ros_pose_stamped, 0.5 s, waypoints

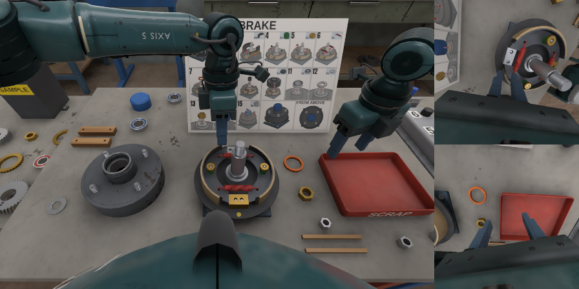R 410 -286 100, -1 -1 -100, 30 -95 1, 65. L 441 -10 106, -19 -2 -98, -98 -7 19, 18. Base. Camera 107 0 452, 66 0 -75, 0 -100 0
right_pose: {position: {x: 0.4101, y: -0.2863, z: 0.1001}, orientation: {x: 0.988, y: 0.153, z: -0.005, w: 0.005}}
right_gripper: {position: 0.0647}
left_pose: {position: {x: 0.4406, y: -0.0098, z: 0.1060}, orientation: {x: 0.728, y: -0.679, z: -0.065, w: 0.073}}
left_gripper: {position: 0.0184}
base: {forward: 0.0000, left: 0.0000, turn_left: 0.000}

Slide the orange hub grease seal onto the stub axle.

right_pose: {position: {x: 0.4369, y: -0.2048, z: 0.0532}, orientation: {x: 0.966, y: 0.258, z: -0.002, w: 0.004}}
left_pose: {position: {x: 0.5078, y: 0.1075, z: 0.0893}, orientation: {x: 0.839, y: -0.542, z: -0.026, w: 0.042}}
